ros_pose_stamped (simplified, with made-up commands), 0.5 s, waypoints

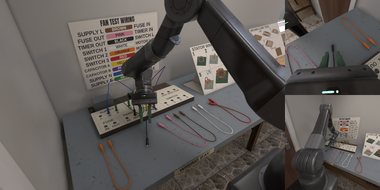R 516 193 897, -57 31 -76, 48 88 0, 24. Base. Camera 30 431 1335, 78 -38 -49, -48 -88 -9
pose: {position: {x: 0.5158, y: 0.1931, z: 0.8973}, orientation: {x: -0.234, y: -0.910, z: -0.084, w: 0.332}}
gripper: {position: 0.0236}
base: {forward: 0.0000, left: 0.0000, turn_left: 0.000}

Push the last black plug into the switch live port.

pose: {position: {x: 0.4775, y: 0.2153, z: 0.8372}, orientation: {x: -0.229, y: -0.909, z: -0.086, w: 0.338}}
base: {forward: -0.0001, left: 0.0001, turn_left: 0.000}
